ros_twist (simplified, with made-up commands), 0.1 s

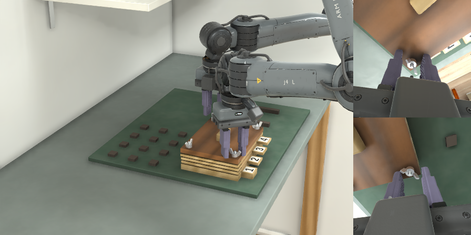R 319 -12 95, 0 0 -100, 99 -11 0, 32. L 201 160 83, 0 0 -100, -77 -63 0, 32. Base. Camera -207 1351 737, 39 -83 -41, -91 -42 -1

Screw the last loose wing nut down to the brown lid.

right_twist: {linear: {x: 0.047, y: 0.102, z: -0.003}, angular: {x: 0.03, y: -0.02, z: 0.16}}
right_gripper: {position: 0.032}
left_twist: {linear: {x: 0.000, y: 0.000, z: 0.000}, angular: {x: 0.00, y: 0.00, z: 0.00}}
left_gripper: {position: 0.032}
cmd_vel: {linear: {x: 0.000, y: 0.000}, angular: {z: 0.00}}
